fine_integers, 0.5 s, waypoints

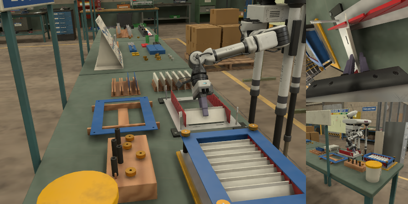R 652 509 40, 0 58 -81, 0 -81 -58, 15. Base. Camera 960 1506 488, -10 -93 -36, -99 12 -3
65174,50863,4028,-25233,-73,43,1488,0,0,0

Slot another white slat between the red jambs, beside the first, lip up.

65018,46610,9516,-25234,-81,54,1788,21,-3,0
